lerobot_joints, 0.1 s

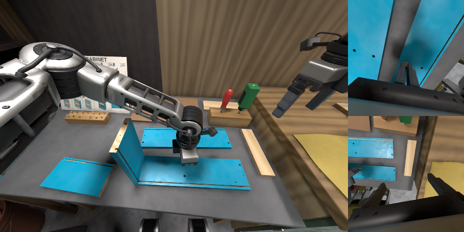R joints 129 73 -109 114 108 -102 -154, 360 -330 261, 0 0 -100, 26 -97 0, 110. L joints 97 4 -113 105 -89 67 15, 322 -40 44, 0 0 -100, -100 -9 0, 6. Torso joints 387. Base. Head 0 44. Camera 121 0 464, 72 0 -70, 0 -100 0
{"right_j1.pos": 129.1, "right_j2.pos": 72.6, "right_j3.pos": -109.2, "right_j4.pos": 113.9, "right_j5.pos": 107.8, "right_j6.pos": -102.0, "right_j7.pos": -153.9, "right_grip.pos": 100, "left_j1.pos": 96.6, "left_j2.pos": 3.7, "left_j3.pos": -113.0, "left_j4.pos": 104.9, "left_j5.pos": -89.2, "left_j6.pos": 66.7, "left_j7.pos": 15.1, "left_grip.pos": 6, "t1.pos": 387.1, "forward.pos": 0.0, "left.pos": 0.0, "turn_left.pos": 0.0, "pan.pos": 0.0, "tilt.pos": 44.1}

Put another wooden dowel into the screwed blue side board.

{"right_j1.pos": 129.0, "right_j2.pos": 72.5, "right_j3.pos": -109.2, "right_j4.pos": 113.8, "right_j5.pos": 107.8, "right_j6.pos": -102.0, "right_j7.pos": -154.0, "right_grip.pos": 100, "left_j1.pos": 96.2, "left_j2.pos": 3.6, "left_j3.pos": -113.3, "left_j4.pos": 104.5, "left_j5.pos": -89.5, "left_j6.pos": 66.5, "left_j7.pos": 14.9, "left_grip.pos": 0, "t1.pos": 386.8, "forward.pos": -0.1, "left.pos": 0.1, "turn_left.pos": 0.0, "pan.pos": 0.0, "tilt.pos": 44.1}
